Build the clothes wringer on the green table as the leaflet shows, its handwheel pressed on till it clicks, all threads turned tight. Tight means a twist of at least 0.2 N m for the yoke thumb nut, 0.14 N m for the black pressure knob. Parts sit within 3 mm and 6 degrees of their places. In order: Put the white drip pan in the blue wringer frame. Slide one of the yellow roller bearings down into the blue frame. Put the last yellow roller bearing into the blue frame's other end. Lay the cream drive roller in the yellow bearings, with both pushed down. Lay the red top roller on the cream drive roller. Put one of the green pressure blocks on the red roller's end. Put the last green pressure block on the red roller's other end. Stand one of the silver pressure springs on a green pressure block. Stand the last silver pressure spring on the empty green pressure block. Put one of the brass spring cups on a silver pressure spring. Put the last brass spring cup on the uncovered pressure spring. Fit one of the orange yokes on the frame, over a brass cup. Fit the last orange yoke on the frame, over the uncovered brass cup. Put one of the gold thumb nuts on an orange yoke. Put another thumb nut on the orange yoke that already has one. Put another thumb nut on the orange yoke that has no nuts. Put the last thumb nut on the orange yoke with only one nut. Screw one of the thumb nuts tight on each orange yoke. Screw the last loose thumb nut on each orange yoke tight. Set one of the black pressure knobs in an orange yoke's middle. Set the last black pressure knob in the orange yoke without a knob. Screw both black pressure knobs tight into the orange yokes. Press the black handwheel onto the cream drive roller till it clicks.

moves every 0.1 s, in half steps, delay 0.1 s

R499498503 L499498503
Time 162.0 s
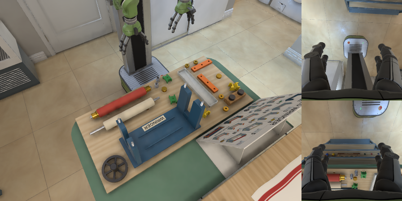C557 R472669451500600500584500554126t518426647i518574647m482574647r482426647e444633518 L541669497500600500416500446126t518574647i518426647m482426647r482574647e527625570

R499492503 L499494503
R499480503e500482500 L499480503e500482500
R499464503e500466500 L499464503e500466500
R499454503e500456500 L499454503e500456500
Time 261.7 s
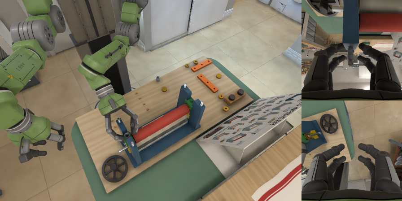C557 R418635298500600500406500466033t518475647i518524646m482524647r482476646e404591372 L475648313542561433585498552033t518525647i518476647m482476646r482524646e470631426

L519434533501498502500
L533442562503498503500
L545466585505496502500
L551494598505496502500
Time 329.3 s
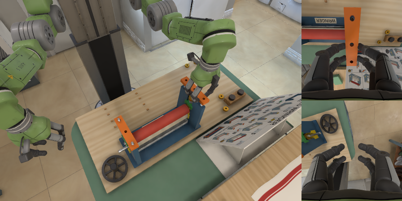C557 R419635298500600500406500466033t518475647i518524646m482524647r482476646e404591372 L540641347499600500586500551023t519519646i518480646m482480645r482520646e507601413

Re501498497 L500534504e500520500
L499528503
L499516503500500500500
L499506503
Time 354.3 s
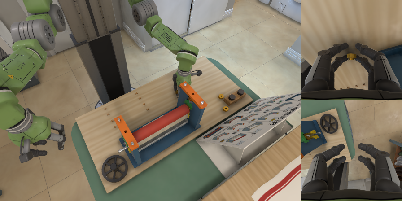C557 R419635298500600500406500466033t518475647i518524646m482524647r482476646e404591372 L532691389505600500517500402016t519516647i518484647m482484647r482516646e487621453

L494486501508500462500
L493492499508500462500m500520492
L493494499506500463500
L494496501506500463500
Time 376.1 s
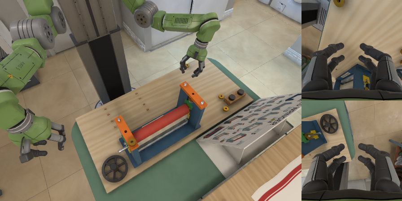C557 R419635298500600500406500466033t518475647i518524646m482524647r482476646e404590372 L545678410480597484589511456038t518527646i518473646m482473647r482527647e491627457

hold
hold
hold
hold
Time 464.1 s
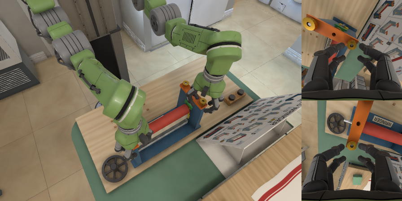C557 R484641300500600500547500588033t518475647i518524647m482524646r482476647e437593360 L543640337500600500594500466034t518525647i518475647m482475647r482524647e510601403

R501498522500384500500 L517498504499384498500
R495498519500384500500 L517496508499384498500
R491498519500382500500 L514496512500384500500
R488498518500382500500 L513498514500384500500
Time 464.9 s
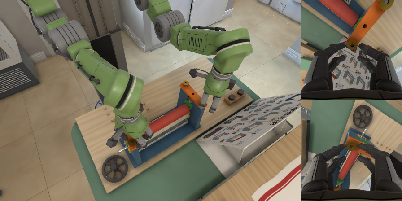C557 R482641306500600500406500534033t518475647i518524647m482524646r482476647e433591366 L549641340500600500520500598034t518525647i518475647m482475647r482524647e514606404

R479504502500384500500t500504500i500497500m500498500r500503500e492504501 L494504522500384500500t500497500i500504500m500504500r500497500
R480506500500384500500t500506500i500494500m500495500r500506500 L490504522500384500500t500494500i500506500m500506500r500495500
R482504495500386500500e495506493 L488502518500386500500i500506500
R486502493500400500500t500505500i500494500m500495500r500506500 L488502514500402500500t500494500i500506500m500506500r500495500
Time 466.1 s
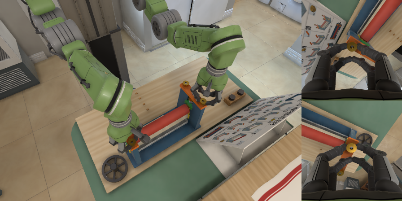C557 R477643305499600500441500420019t518482647i518517646m482507642r482495642e431590366 L547643345500600500412500548018t518518646i518483646m482495642r482507642e511607408

R507498512500586500500t500507498i500491498m500503502r500497502 L508496492500588500500t500488496i500516494m500504499r500496499
R511498510498606501500t500505499i500493498m500505502r500495502 L509496490500606500500t500489496i500515494m500503499r500497499
R515498509498616501500i500494498 L505498487500614500500t500490496i500514495m500502499r500498499
R516498506500618500500t500505498m500504501r500495501 L503498486498616501500t500491497i500512496m500501500r500499500
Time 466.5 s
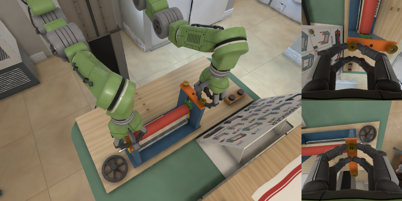C557 R479643306499600500404499473020t518482647i518518647m482511644r482492644e433594366 L549642343500600501460499592019t518518646i518483646m482494642r482507643e512604407

R516500502499616498500t500504499i500495499m500504501r500496501 L498496486498616501500t500492497i500511496m500499500r500501500
R514500498500616500500t500503499i500495499r500496501 L494498485500616500500i500510497m500499501
R513498494500618500500r500498501 L490498487499618498500t500493498i500509497m500498501r500501501
R511498491500618500500t500504499i500493498m500499500r500501500 L488498488498618501500
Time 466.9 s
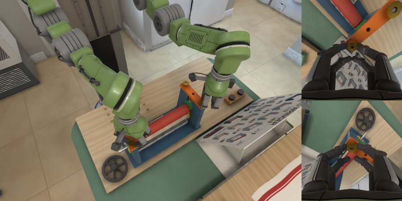C557 R483643306500600500416500555021t518482647i518519647m482515645r482487645e435598364 L548643339500600501543499590019t519518646i518483647m482493643r482508643e512599405

R508498488498616501500t500505498i500492497 L485498491500616500500i500510497
R505498487498616501500 L482498495500616500500i500509497r500501500
R503498486499616498500i500493498 L481498497500616500500t500494498i500508497m500498500r500502500
R497498484499618498500t500504499i500494498m500501500r500499500 L481498502500618500500t500495499i500506498m500497501r500504501
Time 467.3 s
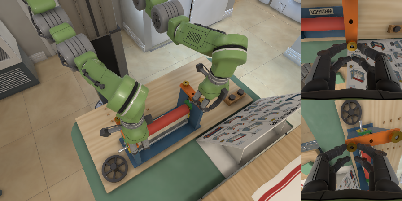C557 R485643303499600500486500599020t518482647i518519647m482513645r482488645e438600361 L545642337500600500596500527020t519518647i518482647m482492644r482509644e510596405

R494498485500618500500i500493498m500500499r500500499 L481498506500618500500t500496498m500496501r500504501
R490498487500616500500 L482498508498616501500t500495499i500507498m500498501r500502501
R487498490500616500500r500501500 L483498512500616500500t500495498
R485498491498618501500t501506498i500491497m500498500r500502500 L485498515500618500500t500493498i500511497m500504499r500496499e490474513
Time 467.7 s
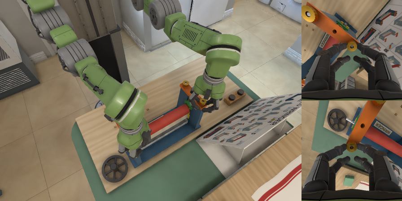C557 R484643299500600500566500575020t518482647i518519647m482513644r482488644e438603358 L542643338500600500583500445020t519518647i518482647m482489644r482513645e508593407

R482498495498618501500t501507497i500489496m500497499r500504499 L488498518500618500500t500492497i500512496m500505498r500495498e494480511
R481498497500616500500i500490497r500503499e498508494 L493498518500616500500e496492511
R481498502500616500500t500506498i500492498m500499500r500501500e490506498 L495498519500616500500t499493498i500510497m500501500r500499500e498506510
R481498506500618500500r500499500 L500498520500618500500t499495498i500508497m500497501r500503501e500500511
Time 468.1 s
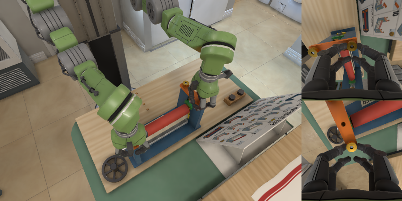C557 R480643297499600500600501499020t519482647i518518647m482511644r482491644e437605357 L540642341500600500513500401019t519518646i518482647m482493643r482508643e506591411

R482498510500618500500t500507498i501491497r500499500e497508499 L504498520500618500500t500496499i500507498m500496502r500504502e501500508
R484498513500616500500i501492497 L508498518500616500500i500506498m500495502r500505501e505502507
R487498516500616500500t500506498i501493498m500501500 L511498515500616500500t500496499r500504501e506500504
R490500517500614500500i501494498m500502501r500498501 L513500514500614500500t500497499i500505499e507500501
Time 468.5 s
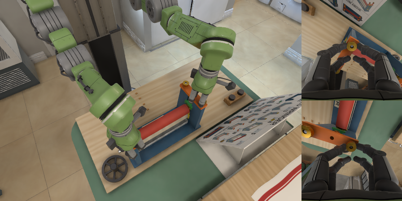C557 R477643299500600500565500424020t518482647i518517647m482511644r482490644e435608358 L541643344500600500434500425020t519518647i518482647m482489645r482513645e506592413

R492498517500598500500t500505498i501495498 L513500510500600500500
R496498515500576500500t500504499i501497499 L509500507500578500500i500504499
R498498510500544500500t500501500i500499500m500499500r500501500 L504498505500544500500t500499500i500501500r500499500
Rt500499500i500499500m500499499r500501499 L501498502500516500500t500501500i500499500r500500499
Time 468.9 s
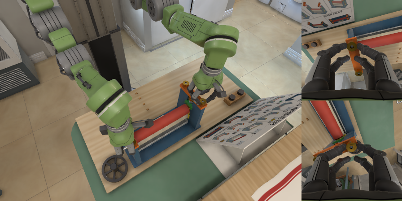C557 R476643302500600500506500400020t518481647i518518647m482513645r482489645e433608360 L543643346500600500402500481020t519518647i518482647m482488645r482514645e507590414

R499494503t500499500i500501500m500500499r500500499 L499496503i500498500m500499500r500501500
R498490501500494500500t500498500i500502500m500502500r500498500 L496492502500494500500t500502500i500498500m500498500r500503500
R499488498500470500500t500498500i500503500m500504500r500497500 L494488501500470500500t500502500i500497500m500497500r500504501
R500488496500442500500t500494500i500506500m500508501r500492501 L491488499500442500500t500505500i500495500m500492501r500507501
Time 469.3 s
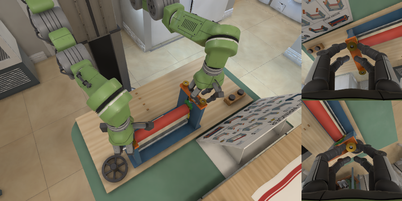C557 R476642302500600500507500400024t518479647i518519647m482513644r482489644e434607360 L543642346500600500402500480024t519520647i518480647m482487645r482515645e507590414

R502492490500414500500t500496499m500509501r500490501 L486494497500414500500i500496499m500491501r500507501
R504496489500394500500m500508502r500490502 L484498494500394500500m500492501r500506501
R508498488500386500500t500500499 L487498490500386500500r500504501
R511498491499384498500m500503501r500496501 L490498487500384500500m500497501
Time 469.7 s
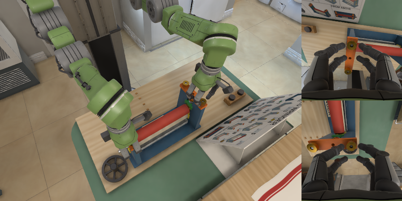C557 R477641299499600500567501426034t518475647i518524647m482522646r482479646e435602358 L541641344500600500435500424033t519525647i518476647m482478646r482522646e507593412

R515498494499384498500 L494498485500382500500m500498500r500502500
R514498498500384500500 L496498485500382500500
R517496504500384500500m500501500 L498498486500384500500r500501500
R517498508500384500500 L503498486500384500500
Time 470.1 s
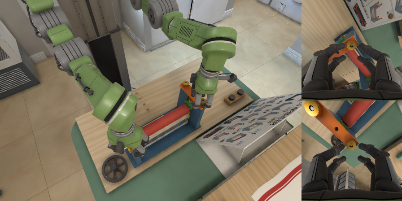C557 R480641297499600500600501501034t518475646i518525647m482524647r482476646e436598358 L540641340500600500515500401033t519525647i518475647m482476647r482524646e507597408

R514498512500384500500 L508498488500384500500
R512498512499382498500 L511498491500382500500
R509498516499384498500 L513498494499382498500
R508498518500384500500 L514498496499384498500
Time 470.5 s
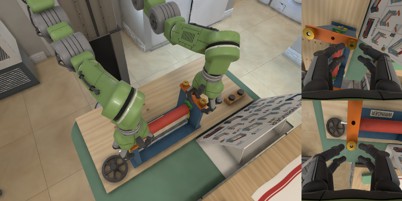C557 R484641299500600500564500577034t518475646i518525647m482524647r482476646e437595360 L542641337500600500585500447033t519525647i518475647m482476646r482525646e509600404

R504498520500384500500 L515498500500384500500
R501498522500382500500 L517498504500384500500
R495500519500382500500 L516498506500384500500
R493498518500384500500 L513498510500384500500
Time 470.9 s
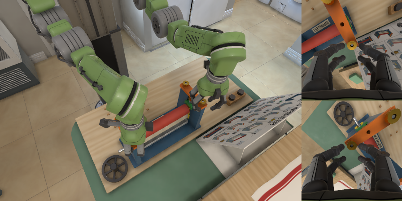C557 R485641303500600500484500599034t518475646i518525647m482524647r482476646e436592363 L546641337500600500596500528033t519525647i518475647m482476646r482525646e512602403

R488498518500384500500 L513496514500382500500
R486498517500384500500 L510498518500382500500
R484500513500382500500e491496508 L506500519500382500500
R482502508500382500500e491500504 L502504521500384500500
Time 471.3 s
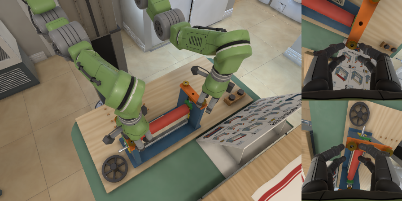C557 R483641306500600500415500553034t518475646i518525647m482524647r482476646e434590366 L548641339500600500541500591033t519525647i518475647m482476646r482525646e514605403

R480506504500382500500e492506501 L499504522500384500500
R479504502500384500500t500502500i500496499m500497500r500502500 L495502519500384500500t500496499i500503500m500502500r500498500
R480506498500384500500t500504500i500494499m500495500r500504500e492502497 L491504519500384500500t500494499i500505500m500505500r500495500
R481506495500386500500i500495500 L486504519500386500500
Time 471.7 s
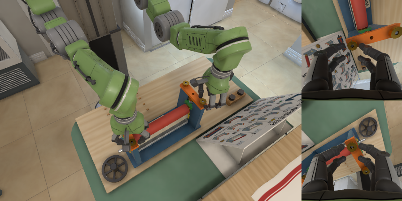C557 R479642306500600499404500471031t518476646i518523647m482523647r482477646e431591367 L548642343500600500458500591031t519523647i518476647m482476646r482524646e513608406

R486502493500402500500t500504500i500496500m500495500r500504500e499504492 L487500514500402500500t500495500i500505500m500505500r500495500
R489500496500424500500t500504500i500496500m500496500r500504500 L490500511500424500500t500501500i500504500m500504500r500495500
R495498498500456500500t500504500i500497500 L493498505500456500500t500493497i500512496m500511496r500489496
Rt500512496i500482493m500482493r500517494 Lt500482492i500526488m500525488r500475488
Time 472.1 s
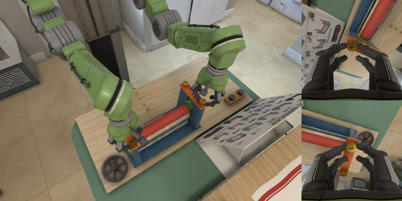C557 R477643305500600500441500419022t518480646i518519647m482518647r482482646e430591366 L546643345500600500412500547023t519520647i518481647m482482646r482518646e511608409

Rt500523488i500465481m500467481r500532482 Lt500474488i500535480m500533481r500467481
Rt500527486i500461476m500464478r500535479 Lt500476489i500533482m500524486r500476486
R498498501500500500500t501521489i500468482m500481489r500519489 Li500532483m500519490r500481490
Rt501520491i500470485m500484492r500516492 Lt500478490i500530485m500516492r500484492
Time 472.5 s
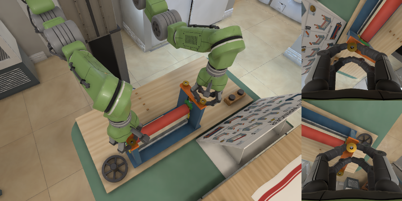C557 R477643305500600500444500417017t518483645i518517646m482504641r482494641e431591366 L546643345500600500411500545018t519517646i518483645m482495641r482505641e511608409

Rt501518493i500472488m500486494r500514494 L497494503t500480492i500528487m500514494r500486494
Rt500517494i500474489m500488495r500513495 Lt499481492i500526488m500513494r500487494
Rt500516494i500476490m500489495r500512495 Lt499483493i500525489m500511495r500489495
R499498503t500515494i500478491m500491496r500509496 Lt500486494i500522491m500508496r500492496
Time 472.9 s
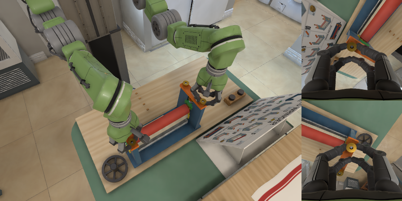C557 R477643305500600500444500417018t518482646i518516646m482505642r482494642e430590366 L546643345500600500411500545018t519517646i518483646m482495642r482505642e511608409

Rt500512496i500483494m500495498r500505498 Lt500488496i500519493m500505498r500495498
Rt500509496i500487495m500498499r500502499 Lt500490497i500516494m500503499r500497499
R500498504500516500500t500507498i500490497m500501501r500498501 L501496502500516500500t500491497i500514495m500501500r500499500
R503498507500542500500t500505498i500492497m500503501r500497501 L504496498500542500500t500492497i500512495m500500501r500501500
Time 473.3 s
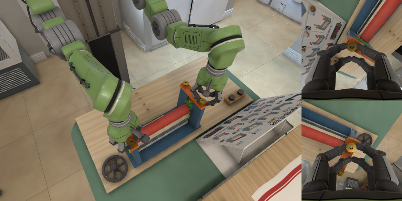C557 R477643305500600500440500420019t518482646i518517647m482506643r482493643e431591366 L546643345500600500413500548019t518517646i518482646m482494642r482506643e511608408

R507498510500572500500m500503501r500497501 L507496495500572500500t500494498i500510497m500498501r500502501
R511498510500598500500i500493497m500503501r500497501 L508496492500598500500t500495498i500508497m500496501r500504501
R515498509500612500500i500492497 L506496489500612500500i500507498m500496501r500504501
R516498506498616501500t500507497i500489496m500498499r500502499 L504498485500616500500t500496498i500506498m500496501r500504501
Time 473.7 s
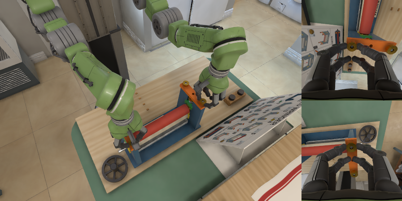C557 R479643306500600500404500473020t518482646i518518647m482509644r482489644e432594366 L548643343500600501460500592020t519518647i518482647m482490644r482510644e512604407

R517498504498618501500t500509497i500486495m500495498r500505498 L500498485498618501500t500495498i500508497m500499500r500501500
R517498499500618500500t500510497i500484494m500493497r500507497 L498496486498616501500t500491497i500512496m500504499r500496499
R515498494499616498500i500483494r500506498 L494498485500616500500t500487496i500516494m500509497r500491497
R512498493499616498500i500484494r500504498 L490496487500616500500t500486495i500518493m500510496r500490496
